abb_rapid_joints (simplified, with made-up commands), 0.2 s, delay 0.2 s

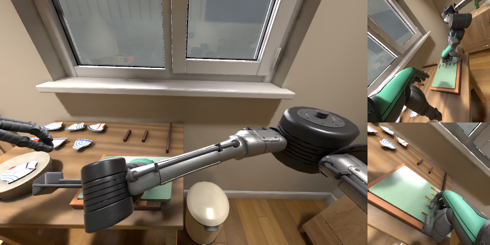R joints 107 12 -92 118 53 -100 111, 429 84 36, 1 5 -100, 99 -10 1, 8, tips 17 32 106, 17 65 108, 7 44 73, -10 40 63, -21 39 59. L joints 14 63 36 120 110 -87 -31, 433 310 167, 13 -22 -97, -52 82 -26, 93, tips 15 8 124, 21 -101 126, 4 -101 126, -13 -102 122, -28 -102 104. Torso joints 121. Base. Camera 228 -9 389, 83 -9 -56, -9 -100 3
T_ROB_R: MoveAbsJ [107.4,11.8,-92.0,118.4,53.3,-100.0,110.7], v10, fine, tool0;
T_ROB_R: g_MoveTo 8.1;
T_ROB_R: Set_thumb [17.2,31.6,106.1];
T_ROB_R: Set_index [17.3,65.5,108.1];
T_ROB_R: Set_middle [6.6,43.9,73.2];
T_ROB_R: Set_ring [-9.9,40.1,63.4];
T_ROB_R: Set_little [-21.4,39.3,58.6];
T_ROB_L: MoveAbsJ [14.1,63.4,35.9,119.8,110.4,-86.7,-30.6], v10, fine, tool0;
T_ROB_L: g_MoveTo 93.5;
T_ROB_L: Set_thumb [15.0,7.6,124.2];
T_ROB_L: Set_index [21.3,-101.2,125.7];
T_ROB_L: Set_middle [3.8,-100.7,125.7];
T_ROB_L: Set_ring [-12.6,-101.8,121.5];
T_ROB_L: Set_little [-28.1,-101.5,103.8];
Set_torso [120.7];
Set_base [0.0,0.0,0.0];

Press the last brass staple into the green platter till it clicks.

T_ROB_R: MoveAbsJ [108.4,10.1,-95.4,119.0,47.0,-101.4,113.4], v80, fine, tool0;
T_ROB_R: g_MoveTo 6.8;
T_ROB_R: Set_thumb [17.3,31.1,106.1];
T_ROB_R: Set_index [17.3,62.7,107.4];
T_ROB_R: Set_middle [6.6,44.0,74.4];
T_ROB_R: Set_ring [-9.9,40.1,65.5];
T_ROB_R: Set_little [-21.4,39.2,59.9];
T_ROB_L: g_MoveTo 93.0;
T_ROB_L: Set_thumb [15.0,7.4,124.3];
T_ROB_L: Set_index [21.3,-101.2,125.8];
T_ROB_L: Set_middle [3.8,-100.8,125.7];
T_ROB_L: Set_ring [-12.6,-101.0,121.3];
T_ROB_L: Set_little [-28.2,-101.7,104.3];
